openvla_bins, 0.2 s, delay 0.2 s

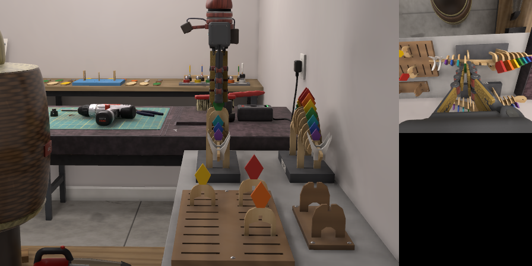R 48 -94 1462, 0 98 19, 2 -19 98, 5. Camera 382, 0 -98 -19

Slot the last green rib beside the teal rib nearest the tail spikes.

128 131 129 127 129 128 0
